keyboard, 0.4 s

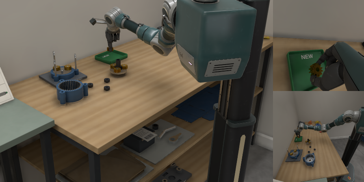R -135 659 1801, 0 100 0, -16 0 99, 16, tips 15 26 124, 15 68 125, 7 44 65, -10 41 58, -21 40 53. Base. Camera 731, 0 45 89, 100 -1 0

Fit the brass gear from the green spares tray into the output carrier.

> a53 r34 s67 q14 x15 thumb 1 5 -2 index 1 -5 -2 middle 0 1 -2 ring 0 1 -2 little -1 1 -3
